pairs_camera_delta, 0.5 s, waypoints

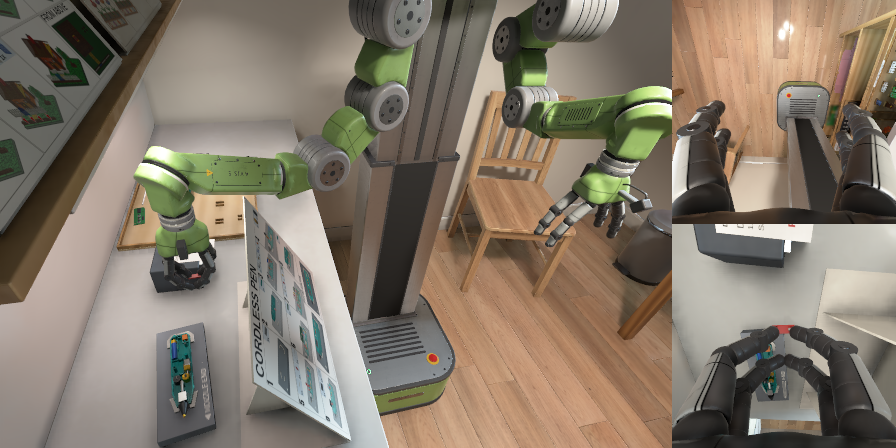R -294 112 782, -5 77 63, 95 -15 27, 11, tips 19 -12 147, 18 14 147, -18 6 145, -18 -7 145. L 499 15 785, -5 77 63, -97 11 -21, 126, tips 18 74 147, 18 -74 147, -18 -74 147, -18 74 147. Base. Camera 734, 5 -77 -63

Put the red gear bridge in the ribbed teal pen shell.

R: position x=+9 y=+108 z=-112 rotation rx=+0.0 ry=-0.8 rz=-0.5 grip=-11 thumb thumb_x=+0 thumb_y=+6 thumb_z=-3 index index_x=+0 index_y=-9 index_z=-4 middle middle_x=+0 middle_y=-3 middle_z=-2 ring ring_x=+0 ring_y=+3 ring_z=-2 | L: position x=+0 y=+0 z=+0 rotation rx=-0.1 ry=+0.0 rz=+0.0
